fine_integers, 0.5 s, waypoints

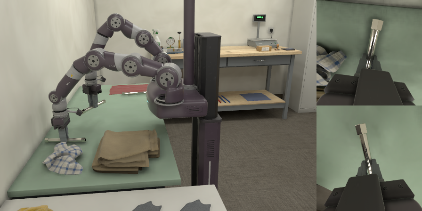R 453 -175 258, 0 0 -100, 86 -50 0, 18. L 569 64 168, -1 0 -100, -10 -99 0, 18. Base. Camera 186 1349 759, -6 -94 -32, -100 7 -2
45346,-17518,25774,27216,15631,15,1798,56898,6439,16792,31351,-1587,-220,1798,0,0,0

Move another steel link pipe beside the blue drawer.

45320,-17532,25815,27190,15775,126,927,54957,7146,21891,31343,-1727,-214,905,-18,22,0
